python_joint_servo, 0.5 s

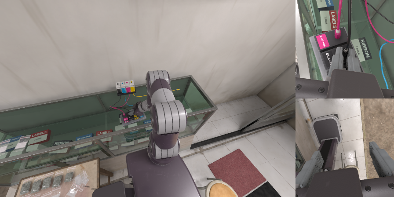R joints 29 -2 -1 135 0 48 -29, 275 -306 281, 0 0 -100, 0 -100 0, 94. L joints 81 10 71 88 -95 43 165, -41 532 71, -64 30 -71, 41 91 2, 11. Torso joints 917. Base. Head 74 51. Camera -40 75 787, 17 60 -78, 96 -28 0
right.servo_j([0.504, -0.035, -0.012, 2.350, 0.000, 0.841, -0.504])
right.gripper.move(0.094)
left.servo_j([1.421, 0.174, 1.231, 1.535, -1.659, 0.746, 2.885])
left.gripper.move(0.011)
torso.move(0.917)
base.move(0.000, 0.000, 0.000)
head.move(1.291, 0.890)

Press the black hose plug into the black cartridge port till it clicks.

right.servo_j([0.504, -0.035, -0.011, 2.351, 0.000, 0.838, -0.504])
left.servo_j([1.418, 0.175, 1.229, 1.536, -1.654, 0.749, 2.882])
left.gripper.move(0.034)
